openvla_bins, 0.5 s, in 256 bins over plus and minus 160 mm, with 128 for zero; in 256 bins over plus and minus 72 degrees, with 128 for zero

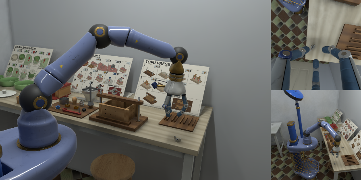R 164 99 1014, -5 95 29, 72 -17 68, 39, tips 0 -28 146, 24 14 146, -24 14 146. Base. Camera 1363, 4 -96 -29

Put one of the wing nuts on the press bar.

146 188 130 128 132 129 71 128 128 128 128 128 128 128 128 128 128 128 128
